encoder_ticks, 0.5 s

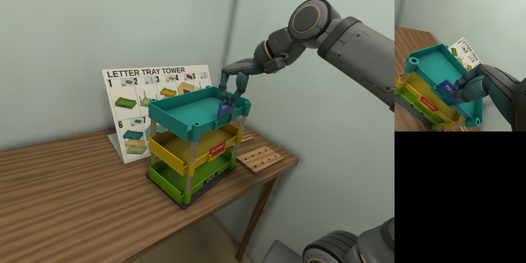R joints 23 -22 6 93 14 67 -17, 398 -37 278, 10 0 -99, 99 -1 10, 0, tips 12 31 104, 20 42 105, 5 42 105. Torso joints 326. Camera 172 360 450, 52 -68 -51, -75 -66 12
2310,1800,2119,3108,2211,2815,1860,0,12,31,104,20,42,105,5,42,105,326

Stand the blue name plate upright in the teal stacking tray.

2309,1790,2122,3137,2211,2787,1863,0,12,44,100,18,37,103,5,36,102,326
